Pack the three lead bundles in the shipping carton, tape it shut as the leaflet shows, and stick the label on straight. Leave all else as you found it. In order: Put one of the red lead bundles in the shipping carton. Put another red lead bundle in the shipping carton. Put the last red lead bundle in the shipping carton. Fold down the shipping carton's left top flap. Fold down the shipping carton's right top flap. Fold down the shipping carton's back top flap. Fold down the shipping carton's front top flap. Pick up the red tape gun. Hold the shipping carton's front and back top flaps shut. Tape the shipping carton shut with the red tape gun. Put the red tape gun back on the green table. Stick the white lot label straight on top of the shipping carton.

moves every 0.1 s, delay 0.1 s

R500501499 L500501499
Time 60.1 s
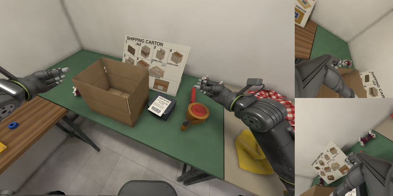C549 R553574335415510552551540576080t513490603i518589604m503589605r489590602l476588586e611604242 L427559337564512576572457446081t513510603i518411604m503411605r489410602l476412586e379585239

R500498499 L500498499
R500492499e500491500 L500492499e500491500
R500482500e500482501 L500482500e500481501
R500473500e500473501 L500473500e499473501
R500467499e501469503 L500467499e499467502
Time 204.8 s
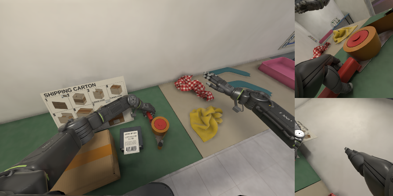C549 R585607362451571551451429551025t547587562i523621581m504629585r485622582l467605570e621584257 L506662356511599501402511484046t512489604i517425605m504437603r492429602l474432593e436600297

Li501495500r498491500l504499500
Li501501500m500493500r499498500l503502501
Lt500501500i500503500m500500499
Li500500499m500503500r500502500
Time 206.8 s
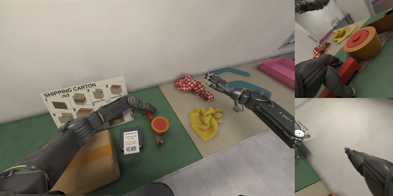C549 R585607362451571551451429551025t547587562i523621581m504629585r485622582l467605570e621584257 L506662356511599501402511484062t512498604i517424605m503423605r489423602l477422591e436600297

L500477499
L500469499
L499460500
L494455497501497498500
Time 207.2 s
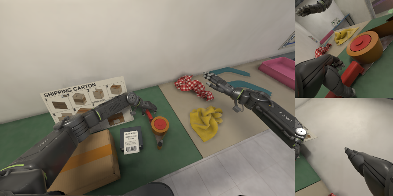C549 R585607362451571551451429551025t547587562i523621581m504629585r485622582l467605570e621584257 L506656356510599501402511484062t512498604i517424605m503423605r489423602l477422591e432597299

L485451494502493494500
L472452490505486490500
L460455486507481485500
L452458482509476482500
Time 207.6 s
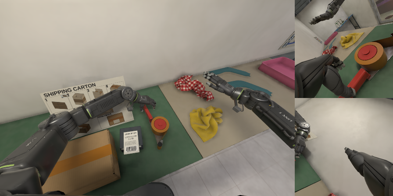C549 R585607362451571551451429551025t547587562i523621581m504629585r485622582l466605570e621584257 L502641355515599505404515478062t512498604i517424605m503423605r489423602l477422591e421593297

L449460480510474480500
L450462479510474480500
L453464480510476481500
L458468482509479483500
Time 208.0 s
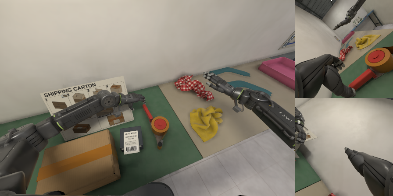C549 R585607362451571551451429551025t547587562i523621581m504629585r485622582l467605570e621584257 L488628351530593521418536456062t512498604i517424605m503423605r489423602l477422591e400592282

L464472484508482485500
L473480488506487489500
L484488492
L492495497502496497500
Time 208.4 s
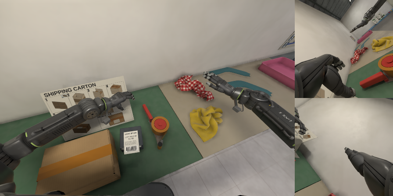C549 R585607363451571551451429551025t547587562i523621581m504629585r485622582l467605570e621584257 L475618346540584537438554444062t512498604i517424605m503423605r489423602l477422591e389591265

hold
hold
hold
hold
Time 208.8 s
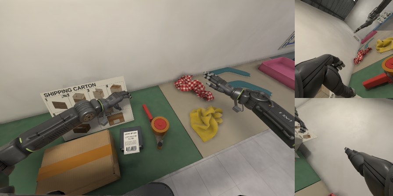C549 R585607363451571551451429551025t547587562i523621581m504629585r485622582l467605570e621584257 L474617346540583539440556443062t512498604i517424605m503423605r489423602l477422591e388592264

R500496499e500495500 L500497499e499494501
R500488499e500488500 L500489499e499486501
R500478499e500479500 L500479499e499477501
R500470499e501472500 L500470498e499471501
R500467498e501469500 L500467498e499470501
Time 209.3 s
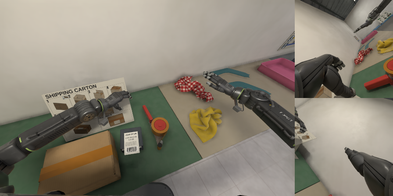C549 R585606363451571551451429551025t547587562i523621581m504629585r485622582l467605570e621584257 L474616346540583539440556443062t512498604i517424605m503423605r489423602l477422591e388591264

R500468499e501469500 L500468499e499470501
R500470499e501470500 L500470499e500471500
R500472499e500471500 L500471499e500471500
R500472499e500471500 L500472499e500472500
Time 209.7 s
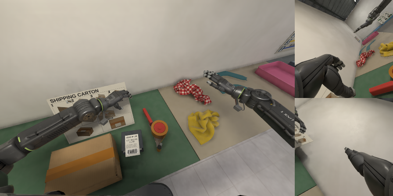C549 R585605363451571551451429551025t547587562i523621581m504629585r485622582l467605570e622583257 L474615346540583539440556443062t512498604i517424605m503423605r489423602l477422591e388591265

R499476498e499474500 L500476499e501473499
R499483499e498480500 L500484499e501479499
Le501487499
R500498499 L499498499
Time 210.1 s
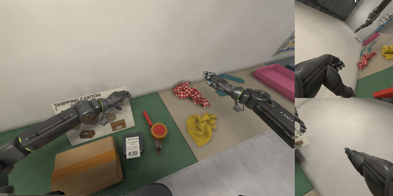C549 R585607363451571551451429551025t547587562i523621581m504629585r485622582l467605570e621584257 L474617346540583539440556443062t512498604i517424605m503423605r489423602l477422591e388591265

hold
hold
hold
B499501501
B493505508
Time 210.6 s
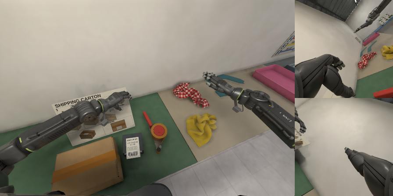C549 R585607362451571551451429551025t547587562i523621581m504629585r485622582l467605570e621584257 L474617346540583539440556443062t512498604i517424605m503423605r489423602l477422591e388591264

B483512521
B470519535
B459526546
B451530555
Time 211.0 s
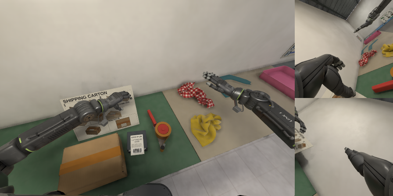C549 R584608362451571551452429551025t547587562i523621581m504629585r485622582l466605570e620584255 L474617345540583539440555443062t512498604i517424605m503423605r489423602l477422591e387591263

B447533561
B446533563
B448532560
B453529555
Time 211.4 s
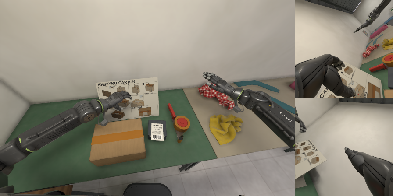C549 R585607362451571551451429551025t547587562i523621581m504629585r485622582l467605570e622584257 L474617345540583539440556443062t512498604i517424605m503423605r489423602l477422591e388591264

B460525546
B471519534
B483511519
hold
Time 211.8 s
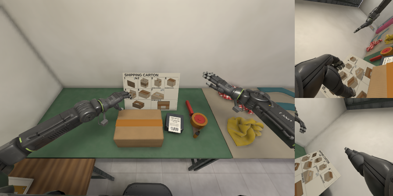C548 R585607363451571551451429551025t547587562i523621581m504629585r485622582l467605570e622584258 L474617346540583539440556443062t512498604i517424605m503423605r489423602l477422591e389591266

hold
hold
hold
hold
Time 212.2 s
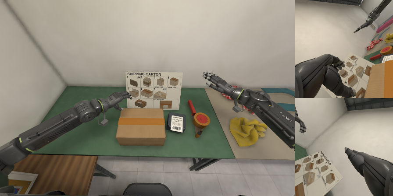C549 R585608362451571551452429551025t547587562i523621581m504629585r485622582l466605570e621584256 L474617345540583539440556443062t512498604i517424605m503423605r489423602l477422591e387591264

hold
hold
hold
Lt503498501i500498500
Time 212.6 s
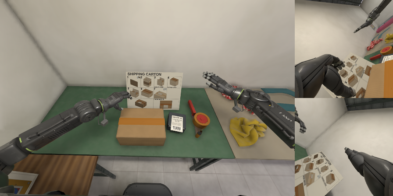C549 R585607362451571551451429551025t547587562i523621581m504629585r485622582l467605570e621584257 L474617346540583539440556443062t512498604i517424605m503423605r489423602l477422591e388591264

Lt523487501i501490498m500493500r500498500
Lt543465491i503474491m500478499r499488499l498496498
Lt544445475i504465482m500458488r498473493l495487493
Lt521435462i504470481m501462486r497467487l492482488
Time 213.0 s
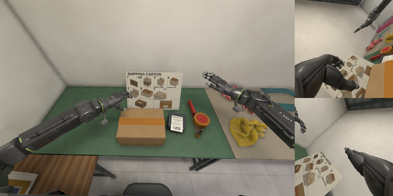C549 R585607363451571551451429551025t547587562i523621581m504629585r485622582l467605570e621584257 L474617346540583539440556443058t546478602i519406601m503408606r489415602l476421590e388591264

Lt493444464i502481485m501473483r497472485l492479483
Li501491492r498484489l494484485
Lt487487493m500494493r499492493l497491491
Lt493497500i500499498r499495495
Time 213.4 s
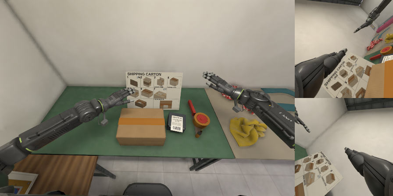C549 R585607362451571551451429551025t547587562i523621581m504629585r485622582l467605570e621584257 L474617346540583539440556443026t554416562i522381583m504374589r486383587l468401577e388591264

Rt501499501i500499501m500500501 Ll499498498
Rt514487508i499493508m500495505r500495505 Ll499498498
Rt518464523i498483515m501483513r502462519l501484513 Lr500499498
Rt504440536i498476519m501471517r505425506l509449515 Ll500499498
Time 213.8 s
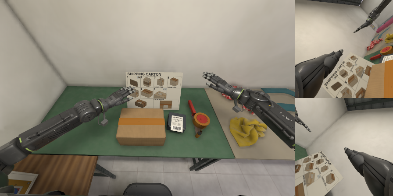C549 R585607362451571551451429551026t550584564i522619583m504628587r485621583l467605570e621584257 L474617346540583539440556443025t547413562i522380581m504371585r485378582l466397572e388591264

Rt469425535i498477515m501472513r506422473l514432491 Li500500501l500500499
Rt450434520m501480507r504453457l512448467 Lr500499499l500501501
Rt461463507i500492504m501488503r502485467 Lr500498498
Rt482482498l505498483
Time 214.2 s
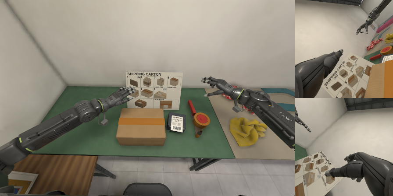C549 R585607362451571551451429551073t536508606i520593603m505596604r491535569l478535568e621584257 L474617346540583539440556443025t547413562i522380581m504371585r485379584l466396571e388591264

Rt492492498r500499496l501500495 Li500500499r500498498
R498504496503499497500t494504500i500495501m500494500r500500498l501500498 L501506494500497501500
R494513490508497490500t496512500i500490501m500489500 L501517485500490504500
R489523482513495482500t498512501i500488501m500489500 L496529476497485507500i500499500
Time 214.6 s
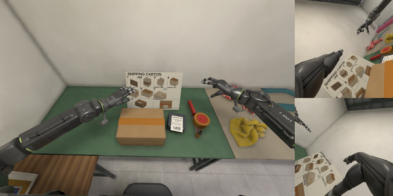C549 R585607362451571551451429551080t514491604i520587605m506589606r492534556l482533551e621584257 L474617345540583539440556443025t547413562i522380581m504371585r485378581l466397572e388592264

R485531475518493476500i500492499m500489500 L485538470490485512500i500500501
R483535471521492472500i500492499m500488500 L473541469482492515500i500500501
R482538469523491469500t500502498i500491499m500488499 L463541469475501517500
R483538468523492468500t500506499i500488500m500488500 L456539469472511517500
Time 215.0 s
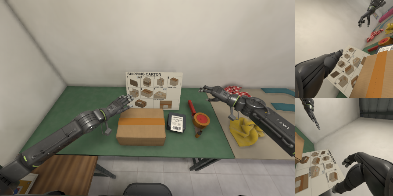C548 R581617356467570563430437533056t513504605i520573605m505572606r492534556l482533550e621588250 L469629337524591533443541429025t547413562i522379581m504371585r485378581l466397572e389597255

R483538467523494467500t500509499i500488500m500488500 L450534468473520515500i500499498
R484536465523495467500t500511500i500489500m500490500 L450526467479526510500
R484535463522496466500t500511500i500495500m500495500 L456516466490528504500
R485533463521497466500t500502500i500499500 L465507469500527499500i500499499
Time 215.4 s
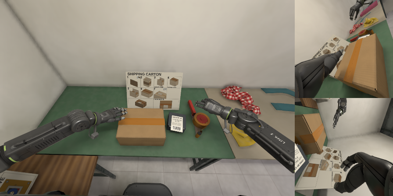C549 R576629346486561578409461515031t513514604i520558605m505558605r492534556l482533550e621590239 L454640325512599504424512436025t547413562i522380582m504371585r485378581l466397572e380581256

R485532463520498465500t501511498i499493499m500493498r500500499l500500499 L475502475507523496500
R485531464519499465500t500502500i500499500m500499500r499500500 L483500482509518495500
R484530465518500464500t500504500r500500501 L490499490i501499498
R482529466517500464500t500508498i500497499m500498499r500500499
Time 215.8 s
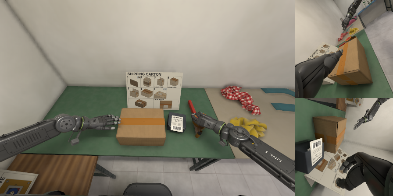C549 R572637336503547588401492508019t513522604i519554605m505554604r492534555l482533550e621591233 L447641318516599506412517456025t547413562i522379581m504371585r485378581l466397572e377575253

R482527467515500463500t500500501i500501500m500501500r501500500l500500501
R484527469512501462500t500499501 Li500499499
R485527471510501461500r500500501
R484528474507501460500t500499500
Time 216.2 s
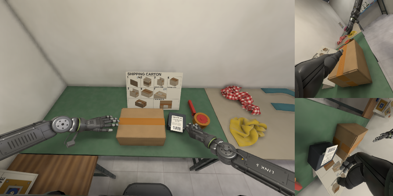C549 R567646325521524595407535511021t513522605i520556605m505556605r492534555l482533550e623588237 L446641317518598508410519460025t547413562i523380582m504371585r485378581l466397572e376574252

R481528477505500460500 Li500498498
R479528481503500459500
R478528485501499459500
R477528489498498459500
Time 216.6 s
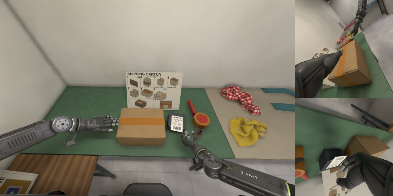C549 R561655319528507596431571515022t513522604i520556605m505556605r492534556l482533551e616598240 L446641317518598508410519460025t547413562i523379581m504371585r485378581l466397572e376574252

R476529494496497460500
R475529498494497461500
R476529502492496463500
R477526504491496467500
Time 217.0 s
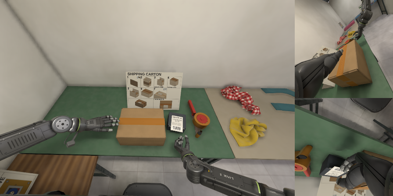C549 R554663317526499596467594510022t513522604i520556605m505556605r492534556l482533551e605610244 L446641317518598508410519460025t547413562i523379581m504371585r485378581l466397572e376574252

R480523505492496472500
R485518504494497479500
R491511502496499487500
hold
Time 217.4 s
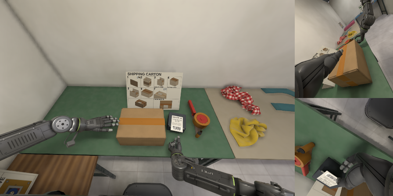C549 R548670318522499598497600501022t513522604i520556605m505556605r492534556l482533551e596616248 L446641317518598508410519460025t547413562i523379581m504371585r485378581l466397572e377573252

R499502500499500498500
hold
hold
hold
hold
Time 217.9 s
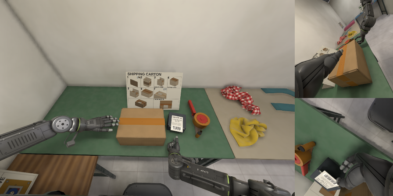C549 R547671319522500598500600500022t513522604i520556605m505556605r492534556l482533551e595617249 L446641317518598508410519460025t547413562i523379581m504371585r485378581l466397572e377574252

L501501499
R501501500
hold
L501501500
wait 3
R502501508t500502500i500499500m500498500
R504501517t500505500i500496500m500496500
R506501526m500496500
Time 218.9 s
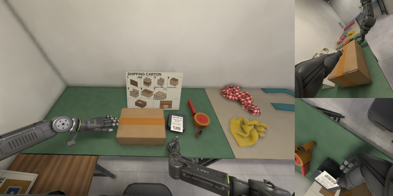C549 R547671320522500598500600500020t513523604i520556605m505555605r492534556l482533551e595617250 L446641318518598508410519460025t547413562i523379581m504371585r485378581l466397572e377574252

R508501529t500502500i500498500m500499500
R507500528t500502500m500499500r500500499l500500499
R506500524t500501500i500499500m500499500
R504500519t500502500
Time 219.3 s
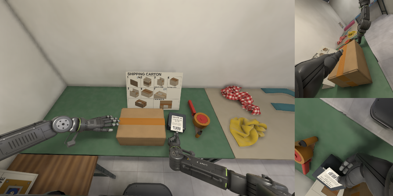C549 R550671329522500598500600500013t513527604i520553605m505553605r492534555l482533550e594616254 L446641317518598508410519460025t547413562i523379581m504371585r485378581l466397572e377574252

R504501515t500502499r500500499l500500499
Rr500500501l501500500
R502501505t500499500i500499500r500500501
Rl500500501
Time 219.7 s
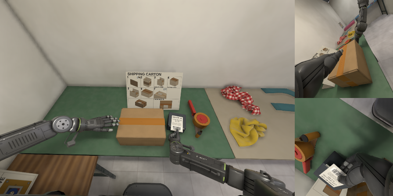C549 R551671333522500598500600500010t513529604i520552605m505552605r492533555l482533549e594616256 L446641317518598508410519460025t547413562i523379581m504371585r485378581l466397572e377574252

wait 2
Rt499501500m500499500
Ri499499500
hold
Rm500499500
hold
Rm500499500
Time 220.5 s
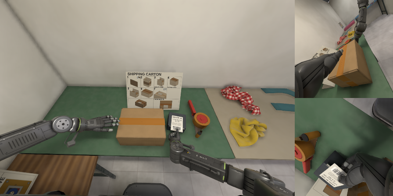C549 R551671334522500598500600500008t512528604i519550605m505549604r492534556l482533550e594616256 L446641317518598508410519460025t547413562i523379581m504371585r485378581l466397572e377574252

Ri500499500m500499499
Rm500499499
Rm500499500
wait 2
Ri500499500m500499499
Rm500498499
hold
Ri499499500
hold
Ri499499499m500499500
Ri500498499
hold
Rm500499500
Ri500499500
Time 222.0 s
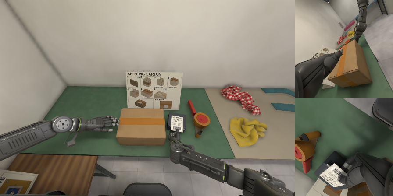C549 R551671334522500598500600500005t512528604i518546604m505546604r492534556l482533550e594616256 L446641317518598508410519460025t547413562i523379581m504371585r485378581l466397572e377574252

Rm500499500
Rm500499499
Ri500499500m500498499
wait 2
Ri500499500m500499500
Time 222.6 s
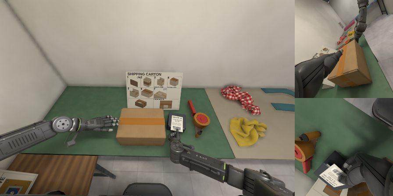C549 R551671334522500598500600500003t512528604i518545604m505544603r492534556l482533550e594616256 L446641317518598508410519460025t547413562i523379581m504371585r485378581l466397572e377574252

hold
Ri500498499
Rm500499499
Ri500498499
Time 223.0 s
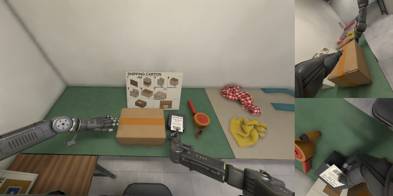C549 R551671334522500598500600500002t512528604i518543604m505543603r492534556l482533550e594616256 L446641317518598508410519460025t547413562i523379581m504371585r485378581l466397572e377574252

Rm500499500
hold
hold
Ri500499500
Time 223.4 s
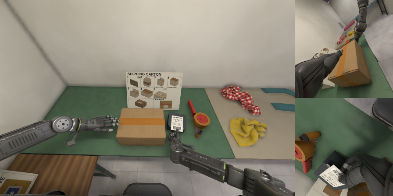C549 R551671334522500598500600500001t512528604i518542603m505542603r492534556l482533550e594616256 L446641317518598508410519460025t547413562i523379581m504371585r485378581l466397572e377574252

hold
hold
hold
hold
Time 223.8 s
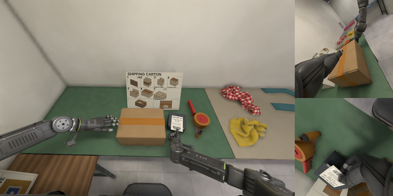C549 R551671334522500598500600500001t512528604i518541603m505542603r492534556l482533550e594616256 L446641317518598508410519460025t547413562i523379581m504371585r485378581l466397572e377574252

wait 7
Rt501501500
hold
hold
hold
hold
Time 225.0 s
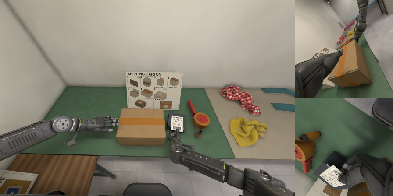C549 R551671334522500598500600500000t513529604i518541603m505542603r492534556l482533550e594616256 L446641317518598508410519460025t547413562i523379581m504371585r485378581l466397572e377574252

Rt500501500
hold
hold
hold
Rm500499499
hold
hold
Rt499501500
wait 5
Rt500501500m500499499
hold
Rm500498499
Rt501502500
hold
hold
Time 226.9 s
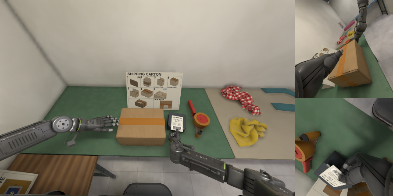C549 R551671334522500598500600500000t512530605i518541603m506541601r492534556l482533550e594616256 L446641317518598508410519460025t547413562i523379581m504371585r485378581l466397572e377574252

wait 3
R500497496
R499491493
R498482490
R498473489
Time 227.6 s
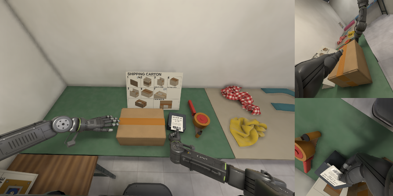C549 R551669333522500598500600500000t512530605i518542603m506541602r492534556l482533550e594615255 L446641317518598508410519460025t547413562i523379581m504371585r485378581l466397572e377574252

R499463490m500499500
R500456494
R500452496
R500450497e511493497
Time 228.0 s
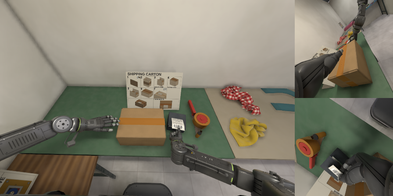C549 R550658330522501598500600499000t513530605i518542603m506541602r492534556l482533550e598613255 L446641318518598508410519460025t547413562i523379581m504371585r485378581l466397572e377574252

R500452497e505499490
R500456497e500504485
R500461497e496507483
R500468498e491511480
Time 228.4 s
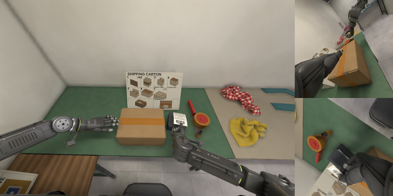C549 R550642329521501598500600499000t513530605i518542603m506541602r492534556l482533550e601612251 L446641318518598508410519460025t547413562i523379581m504371585r485378581l466397572e377574252

R500479498e491511483
hold
R501496499
hold
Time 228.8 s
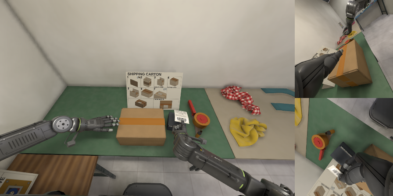C549 R550636329521501598500600499000t513530605i518542603m506541602r492534556l482533550e599614247 L446641318518598508410519460025t547413562i523379581m504371585r485378581l466397572e377574252

hold
hold
R497494507506496501500e500501496 L506500500
R494486514512492502500e501500493 L511500500
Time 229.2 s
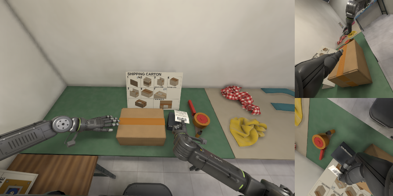C549 R549635329521500598500600501000t513530605i518542603m506541602r492534556l482533550e599615247 L446641318518598508410519460025t547413562i523379581m504371585r485378581l466397572e377574252

R491478523519487503500e505497495 L511500500
R490473527522484504500e509493499
R488471528523481504500
R487470527523479505500
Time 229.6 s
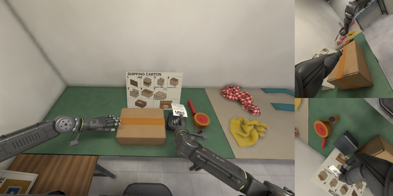C549 R546629336509482598495598518000t513530605i518542603m506541602r492534556l482533550e599614246 L449641318518598508410519460025t547413562i523379581m504371585r485378581l466397572e377575253

R486470525522477504500
R486471522520475504500
R485473518518473502500
R484475515516472502500
